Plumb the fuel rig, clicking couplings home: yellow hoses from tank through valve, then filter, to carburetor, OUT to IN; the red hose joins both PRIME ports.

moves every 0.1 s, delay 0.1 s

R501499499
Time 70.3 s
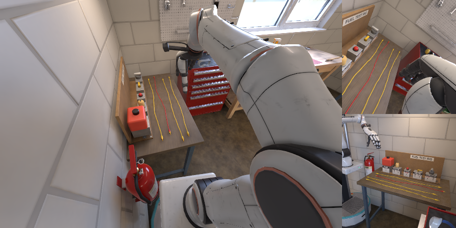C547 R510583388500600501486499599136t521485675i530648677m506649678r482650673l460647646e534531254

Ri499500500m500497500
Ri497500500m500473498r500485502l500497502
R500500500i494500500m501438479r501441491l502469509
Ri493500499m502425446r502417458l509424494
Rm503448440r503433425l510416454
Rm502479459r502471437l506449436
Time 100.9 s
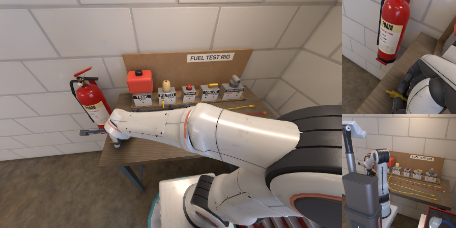C547 R426636327473595483470509595000t524550655i526581657m509561605r486557593l470556585e539531261

Rt502510495i502490494m500501498r500500498l500500498
R500500500t503521488i504480487m500500496r500500496l500500496
Rt504528484i505475483m500500495r500500496l501500496
Rt504526485i505475483m500500495r500500496l501501496
R501497500500500501500t503523488i505477486m500500496r500500496l501501496
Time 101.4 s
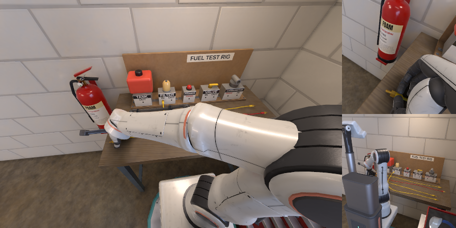C547 R426636327473595483470509595000t525553654i526579656m509562601r486557590l470556581e539531261

R502490500499503504500t502519490i503480488m500500496r500501496
R504482501499506507500t502515493i503484491m500500496r500501496l500501497
R506475502499513510500t501512494i502487493m500500496r500501496l500501497
R507470504499519511500m500500496r500501496l500501497
R509468507499523509500t502514493i503486492m500500496r499501496l500501497
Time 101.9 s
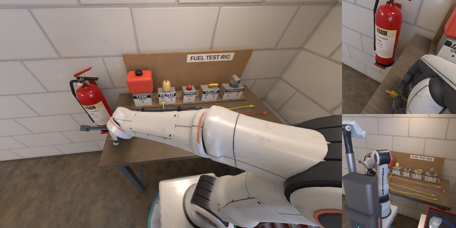C547 R426629328463591485480508598000t525553654i526578657m509562594r486558584l470558576e545532258

R511469510499524506500t502517492i503483490m500501497r499501497
R514472515500524504500t503519490i504481488m500502498r499502498l500501498
R516475519500524503500t503522488i501478485m500502498
R519481522500525502500t505525485i499476483m500501499r500502499
R520486525499525501500t506528483i504474481
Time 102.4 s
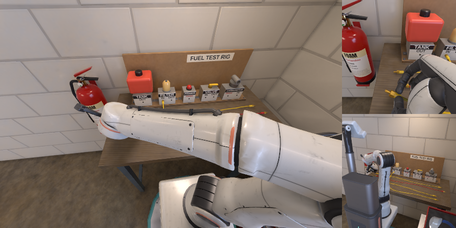C547 R432613336448586504522509597000t523553655i527578657m509564589r485560579l469559572e552533255

R521492527499526500500i505474481
R521496528499526500500
R520499529498525500500t507528483
R520501530498525500500
R518505530498525500500
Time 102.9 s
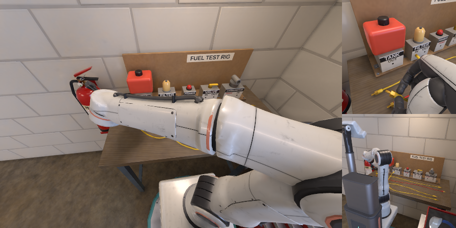C547 R443609351453585524563513576000t523553655i527578657m509564589r486561579l469559572e544531259

R517509530497526500500
R514514529497526501500
R511517528497525502500
R508521526497524502500
R505523524497523501500
